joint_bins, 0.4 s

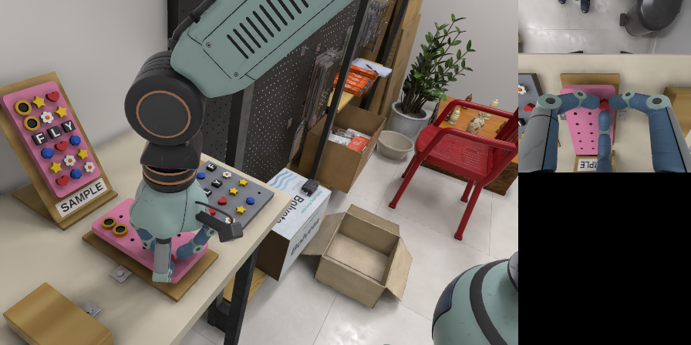R joints -45 36 97 -7 42 -27, 356 374 42, -1 0 -100, 22 98 0, 17, tips 0 -17 133, 13 8 133, -15 8 133. Torso joints 277. Base. Camera 71 549 464, 52 -60 -60, -67 -73 15

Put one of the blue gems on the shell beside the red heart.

139 115 141 129 127 99 45 128 128 128 127 128 128 129 128 127 128 128 128 128
